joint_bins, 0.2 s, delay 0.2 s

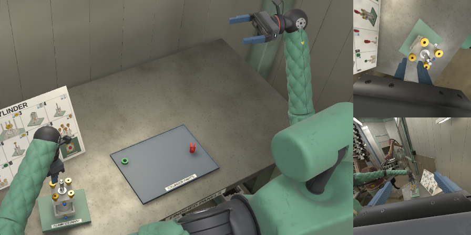R joints 42 18 1 111 -79 86 -24, 731 -159 681, 7 99 -7, 100 -8 -6, 110. L joints 31 67 -41 106 68 -88 139, 675 513 197, 0 0 -100, -95 -32 0, 28. Torso joints 833. Base. Camera -383 644 1656, 60 -33 -73, -37 -92 12

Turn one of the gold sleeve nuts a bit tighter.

128 128 128 128 128 128 128 255 129 128 122 125 127 133 127 0 128 128 128 128
